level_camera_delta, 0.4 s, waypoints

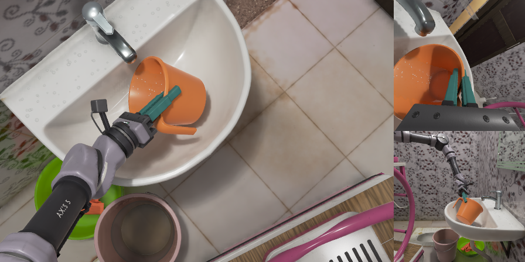R -49 795 199, 61 36 71, 69 -67 -26, 7. Camera 1547, 0 99 14, 100 0 0

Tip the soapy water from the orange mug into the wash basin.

R507525480517535555494
